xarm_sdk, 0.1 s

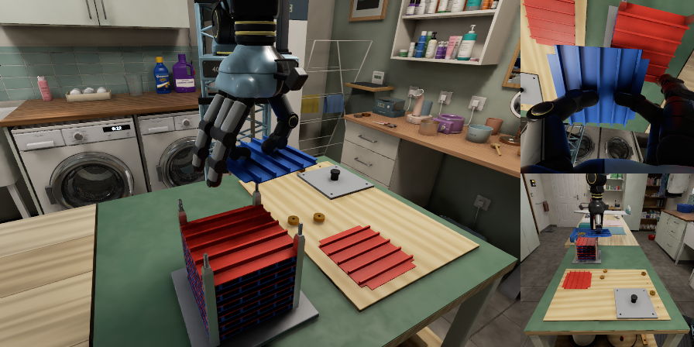R 768 44 232, -1 0 -100, 50 -86 -1, 24, tips 0 -26 158, 30 95 176, 0 22 160, -30 95 176. Base. Camera 1213 17 413, -89 7 -44, 7 100 1
arm.set_servo_cartesian([768.0, 43.8, 231.8, -179.4, 0.6, 30.2])
arm.set_gripper_position(133)
arm.move_thumb(0.0, -25.6, 158.1)
arm.move_index(30.3, 95.2, 176.4)
arm.move_middle(0.0, 21.6, 160.0)
arm.move_ring(-30.3, 95.2, 176.3)
base.move(0.0, 0.0, 0.0)

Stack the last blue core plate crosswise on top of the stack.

arm.set_servo_cartesian([823.8, 11.0, 227.3, -179.9, 0.0, 23.6])
arm.set_gripper_position(50)
arm.move_thumb(0.0, -20.2, 155.5)
arm.move_index(30.3, 95.0, 176.5)
arm.move_middle(0.0, 14.4, 156.7)
arm.move_ring(-30.3, 94.8, 176.4)
